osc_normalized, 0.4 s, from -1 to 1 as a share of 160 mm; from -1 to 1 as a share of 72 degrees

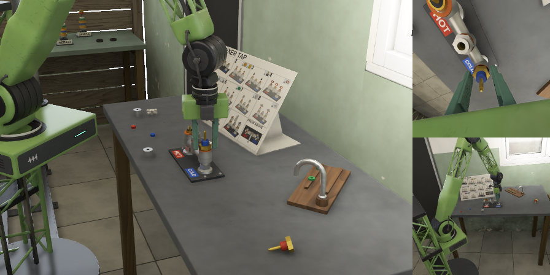R 669 65 75, 0 0 -100, 81 58 0, 37. Base. Camera 1212 -977 616, -42 81 -40, 89 46 0

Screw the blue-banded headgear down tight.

[0.000, 0.000, 0.000, 0.000, 0.000, 0.151, 0.28, 0.000, 0.000, 0.000]
